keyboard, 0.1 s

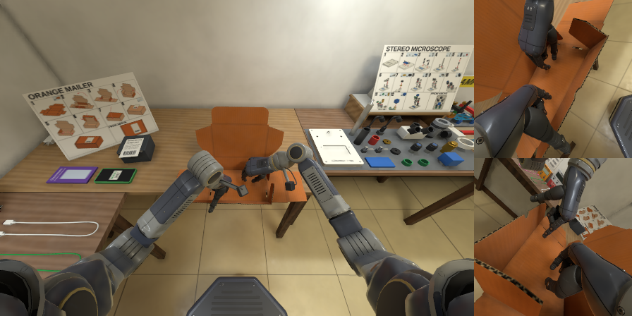R 52 581 401, -19 97 16, -98 -20 3, 8, tips 14 32 123, 15 65 125, 6 44 75, -10 41 66, -21 39 60. L -65 559 303, -23 95 -23, -40 -31 -86, 67, tips 15 9 124, 15 -102 125, 6 -44 74, -10 -40 66, -22 -39 60. Base. Head 0 48. Camera 1362, 0 74 67, 100 0 0

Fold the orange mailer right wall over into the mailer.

R> w1 z5 L> w5
